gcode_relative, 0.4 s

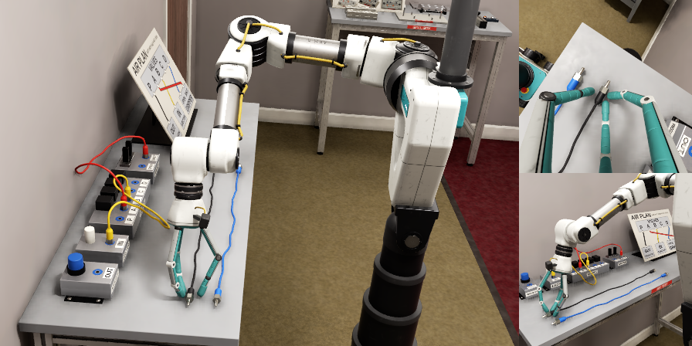R 480 185 15, -5 34 -94, 100 9 -2, 22, tips 0 -31 199, 9 5 199, -9 6 199. Base. Camera 284 1252 894, 5 -88 -47, -99 -9 7

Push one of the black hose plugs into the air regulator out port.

G91 G1 X-0.8 Y-0.5 Z-2.5 A-0.3 B-0.3 C0.1 S26.7
M100 (middle) -6.8 1.5 1.9
